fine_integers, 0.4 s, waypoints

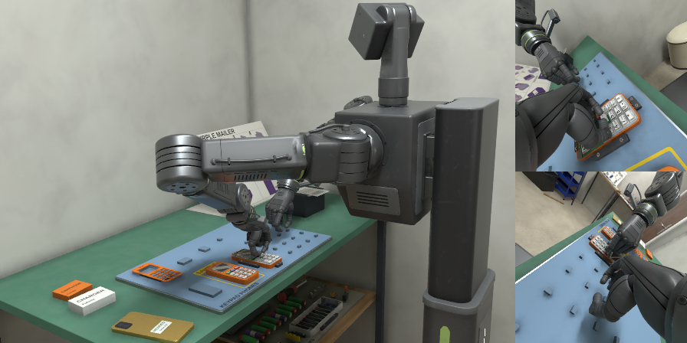R 387 -66 44, 0 0 -100, -1 100 0, 9, tips 15 24 91, 15 55 92, 6 36 62, -8 34 56, -18 33 50. L 366 80 28, 0 0 -100, -5 100 0, 2, tips 15 -28 90, 15 -50 92, 5 -36 58, -9 -35 52, -18 -34 47. Base. Camera -352 1107 545, 56 -80 -23, -82 -57 -3
38704,-6590,4420,-118,31406,-21,919,1455,2388,9075,1510,5518,9221,551,3616,6210,-817,3360,5553,-1799,3292,4989,36581,7987,2753,733,-31404,-18,206,1504,-2844,9040,1502,-4979,9229,544,-3642,5835,-869,-3474,5172,-1837,-3390,4686,0,0,0

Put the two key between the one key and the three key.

38697,-6596,4422,-117,31414,-33,971,1460,2333,9078,1508,5522,9217,553,3618,6220,-820,3352,5553,-1757,3276,4916,36513,8029,2354,493,-31246,18,0,1505,-2945,9040,1502,-4879,9229,541,-3642,5825,-888,-3399,5233,-1809,-3389,4677,-6,13,1
